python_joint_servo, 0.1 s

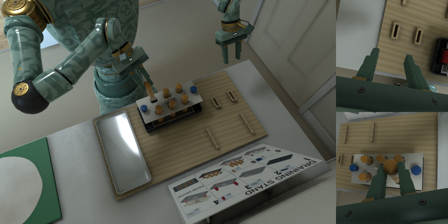R joints 95 31 -86 133 90 -119 -34, 456 -74 245, 64 7 -76, -8 -98 -15, 21. L joints 57 49 -40 105 92 -105 -128, 562 277 181, 42 -15 -89, -33 -94 0, 44. Torso joints 319. Base. Camera 843 -305 912, -34 28 -89, 68 73 -3
right.servo_j([1.653, 0.535, -1.498, 2.313, 1.569, -2.079, -0.589])
right.gripper.move(0.021)
left.servo_j([0.991, 0.849, -0.691, 1.831, 1.602, -1.827, -2.227])
left.gripper.move(0.044)
torso.move(0.319)
base.move(0.000, 0.000, 0.000)

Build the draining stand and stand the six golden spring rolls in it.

right.servo_j([1.622, 0.453, -1.591, 2.328, 1.456, -2.142, -0.612])
right.gripper.move(0.019)
